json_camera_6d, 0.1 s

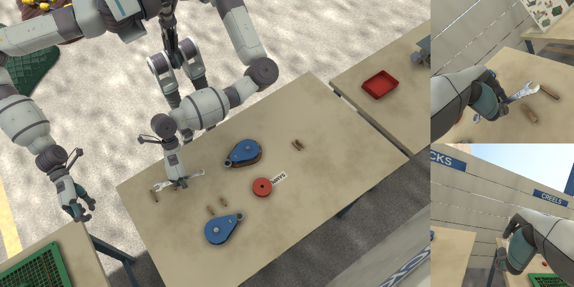R -445 256 1114, 54 72 42, 10 44 -89, 14, tips 25 34 133, 26 83 135, 9 54 93. L -145 145 1243, 11 49 87, -31 -81 50, 12, tips 21 -38 153, 29 -70 155, 5 -72 154. Base. Camera 1227, -9 -49 -87
{"right": {"position": [-0.445, 0.256, 1.114], "rotation": [0.832, -0.529, -0.165, 0.105, 0.442, -0.891], "gripper": 0.014, "thumb": [0.025, 0.034, 0.133], "index": [0.026, 0.083, 0.135], "middle": [0.009, 0.054, 0.093]}, "left": {"position": [-0.145, 0.145, 1.243], "rotation": [-0.943, 0.326, -0.061, -0.312, -0.809, 0.498], "gripper": 0.012, "thumb": [0.021, -0.038, 0.153], "index": [0.029, -0.070, 0.155], "middle": [0.005, -0.072, 0.154]}, "base": [0.000, 0.000, 0.000]}

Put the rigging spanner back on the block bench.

{"right": {"position": [-0.446, 0.256, 1.115], "rotation": [0.832, -0.530, -0.166, 0.104, 0.442, -0.891], "gripper": 0.014, "thumb": [0.025, 0.034, 0.133], "index": [0.026, 0.082, 0.135], "middle": [0.009, 0.055, 0.092]}, "left": {"position": [-0.195, 0.160, 1.254], "rotation": [-0.869, 0.476, -0.136, -0.478, -0.736, 0.479], "gripper": 0.000, "thumb": [0.024, -0.063, 0.146], "index": [0.029, -0.053, 0.148], "middle": [0.006, -0.065, 0.152]}, "base": [0.000, 0.000, 0.000]}
